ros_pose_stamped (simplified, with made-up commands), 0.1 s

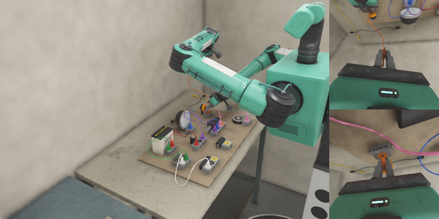R 620 -218 915, 62 -3 -79, 5 100 1, 11. L 634 -119 1219, 43 -10 -90, 23 97 0, 11. Base. Camera -200 1155 1740, 58 -67 -46, -77 -63 -6
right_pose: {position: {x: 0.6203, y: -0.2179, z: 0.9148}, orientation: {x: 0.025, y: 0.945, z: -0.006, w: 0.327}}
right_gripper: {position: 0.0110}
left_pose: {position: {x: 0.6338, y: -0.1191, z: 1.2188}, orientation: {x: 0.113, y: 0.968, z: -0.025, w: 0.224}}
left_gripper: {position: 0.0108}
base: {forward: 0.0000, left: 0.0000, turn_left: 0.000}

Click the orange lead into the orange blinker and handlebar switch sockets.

right_pose: {position: {x: 0.6196, y: -0.2180, z: 0.9070}, orientation: {x: 0.025, y: 0.945, z: -0.005, w: 0.327}}
right_gripper: {position: 0.0000}
left_pose: {position: {x: 0.6335, y: -0.1193, z: 1.2191}, orientation: {x: 0.113, y: 0.968, z: -0.025, w: 0.223}}
left_gripper: {position: 0.0000}
